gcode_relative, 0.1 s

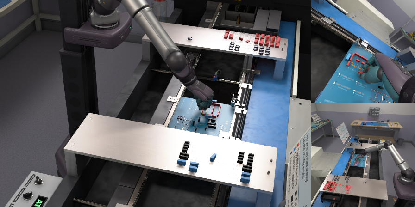R 614 -360 162, -1 8 -100, 100 -7 -2, 0, tips 15 38 125, 16 55 125, 7 44 66, -10 41 59, -21 40 53. Base. Camera 823 -1840 1196, -22 79 -57, 96 27 1

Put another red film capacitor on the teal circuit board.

G91 G1 X0.5 Y-0.5 Z0.1
